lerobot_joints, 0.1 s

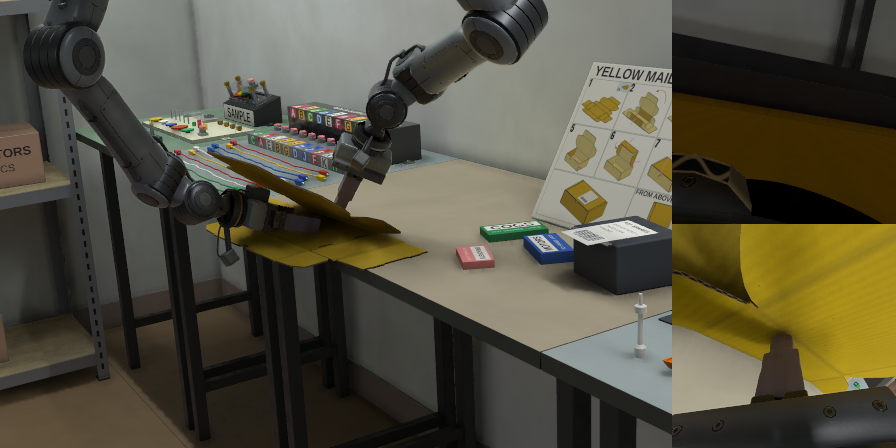R joints 34 18 -82 84 -47 -23 86, 288 77 876, -13 49 -86, -65 61 44, 0. L joints -38 -6 8 81 -28 23 -21, 262 161 840, 90 -28 -33, 29 96 0, 94. Torso joints 632. Base. Camera -969 -1136 1327, 69 67 -27, 68 -73 -7
{"right_j1.pos": 34.2, "right_j2.pos": 17.8, "right_j3.pos": -82.3, "right_j4.pos": 83.5, "right_j5.pos": -47.4, "right_j6.pos": -23.2, "right_j7.pos": 86.0, "right_grip.pos": 0, "left_j1.pos": -38.2, "left_j2.pos": -5.9, "left_j3.pos": 8.3, "left_j4.pos": 81.1, "left_j5.pos": -28.2, "left_j6.pos": 23.3, "left_j7.pos": -21.2, "left_grip.pos": 100, "t1.pos": 632.0, "forward.pos": 0.0, "left.pos": 0.0, "turn_left.pos": 0.0}

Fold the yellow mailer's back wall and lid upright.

{"right_j1.pos": 33.7, "right_j2.pos": 16.8, "right_j3.pos": -84.8, "right_j4.pos": 82.9, "right_j5.pos": -43.9, "right_j6.pos": -26.8, "right_j7.pos": 84.0, "right_grip.pos": 2, "left_j1.pos": -38.6, "left_j2.pos": -6.0, "left_j3.pos": 8.5, "left_j4.pos": 81.6, "left_j5.pos": -28.1, "left_j6.pos": 22.4, "left_j7.pos": -21.0, "left_grip.pos": 100, "t1.pos": 630.2, "forward.pos": 0.1, "left.pos": 0.1, "turn_left.pos": 0.0}
